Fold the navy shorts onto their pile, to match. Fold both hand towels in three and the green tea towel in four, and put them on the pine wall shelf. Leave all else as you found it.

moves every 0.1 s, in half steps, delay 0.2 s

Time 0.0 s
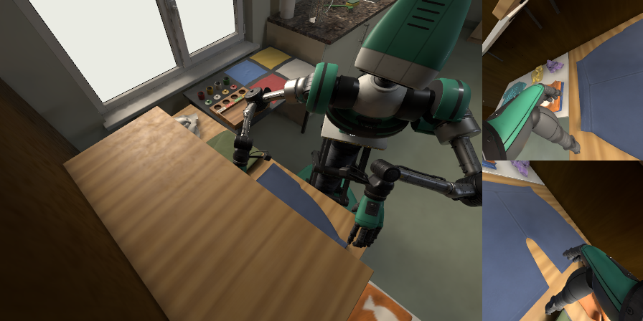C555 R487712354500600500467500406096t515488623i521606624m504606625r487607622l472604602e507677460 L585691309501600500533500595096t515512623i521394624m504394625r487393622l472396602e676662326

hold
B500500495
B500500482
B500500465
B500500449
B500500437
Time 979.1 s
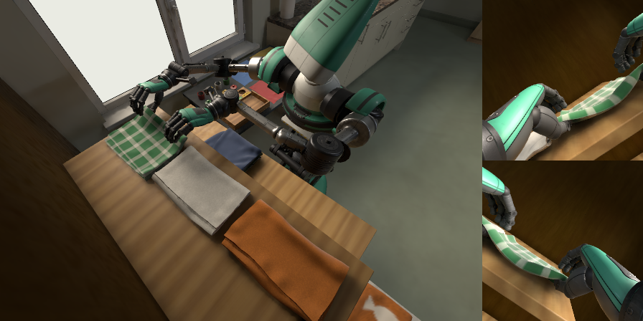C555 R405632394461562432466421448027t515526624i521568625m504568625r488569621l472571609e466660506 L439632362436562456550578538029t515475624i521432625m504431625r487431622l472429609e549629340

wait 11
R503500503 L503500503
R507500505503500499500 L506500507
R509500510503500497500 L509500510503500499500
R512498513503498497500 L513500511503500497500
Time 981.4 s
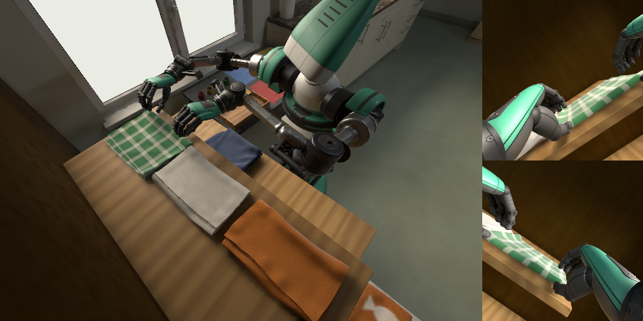C555 R412632401464567435463426445028t515525624i521568625m504568625r488569621l472571609e470655515 L445632370438567459552574542028t515475624i521432625m504431625r487431622l472429609e549628340

R516488519507500494500 L518488520505500493500
R517488517506500496500 L517488517506500496500
R515484516506500496500 L515484516506500496500
R514484514507500494500 L514484514507500494500
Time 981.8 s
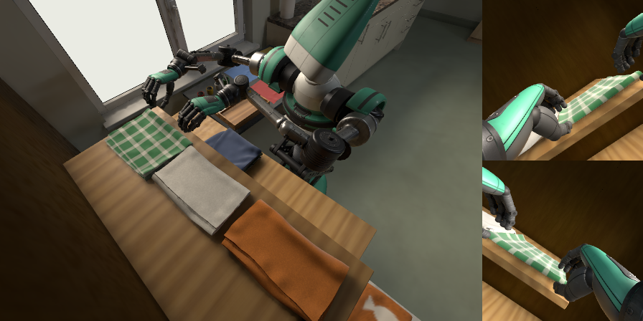C555 R415630405466570438460429442028t515525624i521568625m504568625r488569621l472571609e472651518 L449630373441570461555571544028t515475624i521432625m504431625r487431622l472429609e549626341

R510482512507500494500 L510482512507500494500
R507482509507500494500 L509482510507500494500
R505480508508500495500 L508480507507500492500
R506480507509500493500 L506478507507500492500
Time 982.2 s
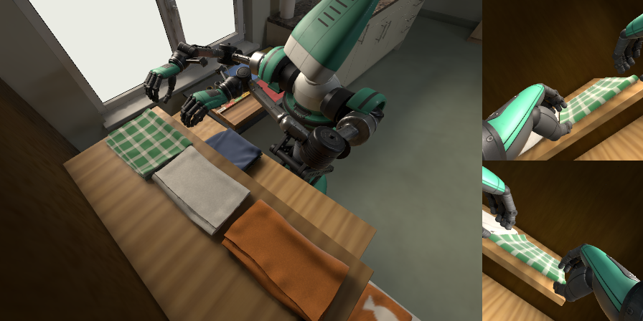C555 R417627407469574441457433439028t515525624i521568625m504568625r488569621l472571609e471650518 L451627376443574464558566547028t515475624i521432625m504431625r487431622l472429609e549624342

R506478507507500492500 L506476507507500492500
R506476507507500492500 L506476507507500492500
R506474507509500493500 L507476505507500492500
R506474507508500495500 L507476505508500495500
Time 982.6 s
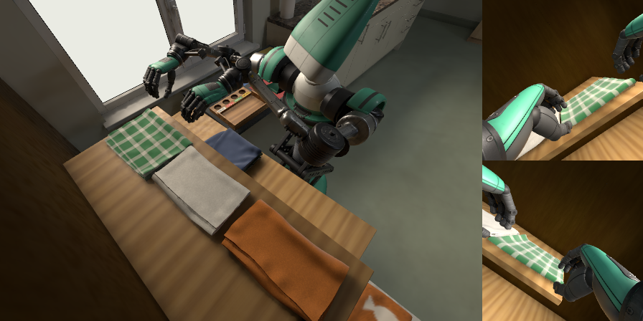C555 R419623409473579445454439435028t515525624i521568625m504568625r488569621l472571609e468651514 L453623378448579468561560551028t515475624i521432625m504431625r487431622l472429609e548622344

R505474504507500494500 L505472504508500495500
R505472504507500492500 L505470504509500493500e500482511
R502470505509500493500e482484468 L503470503507500492500e500478513
R501468503509500493500 L503470503507500492500
